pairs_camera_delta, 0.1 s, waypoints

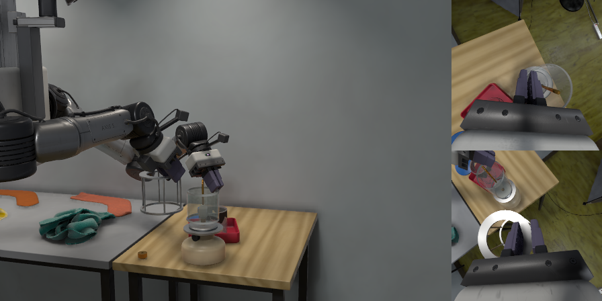R -122 52 1241, 45 67 59, 72 12 -68, 18. L -27 99 1487, 42 83 -37, -77 12 -62, 4. Base. Camera 562, -1 -98 -18

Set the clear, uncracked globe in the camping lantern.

R: position x=+1 y=-1 z=+0 grip=-18 | L: position x=+0 y=+22 z=+4 rotation rx=-0.1 ry=+0.0 rz=+0.1 grip=+2 | base forward=+0 left=+0 turn_left=+0.0
